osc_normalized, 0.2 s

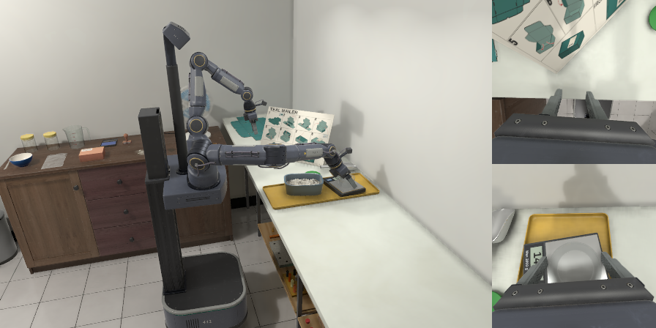R 766 -197 53, 57 9 -82, 14 -99 0, 104. L 389 280 183, 17 0 -98, 0 -100 0, 46. Base. Camera 47 -1743 935, 12 90 -43, 99 -16 -4

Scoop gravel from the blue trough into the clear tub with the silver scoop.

[-0.083, -0.017, 0.162, -0.014, 0.016, 0.001, -0.89, 0.000, 0.000, 0.000, 0.000, 0.000, 0.000, 0.16, 0.000, 0.000, 0.000]
